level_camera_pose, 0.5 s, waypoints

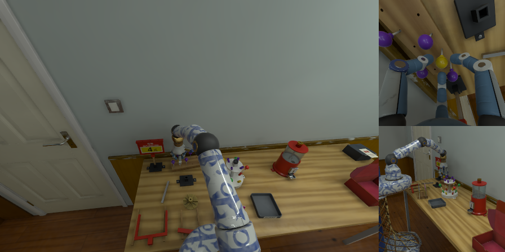R -68 743 616, 0 100 0, -77 0 -64, 35, tips 0 -25 146, 22 13 146, -22 13 146. Base. Camera 845, 0 59 80, 100 0 0
R483686404500600500423500436035t500500500i500500500m500500500 B500500500

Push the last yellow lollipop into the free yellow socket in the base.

R483688404500600500422500437021t500507500i493496500m505497500
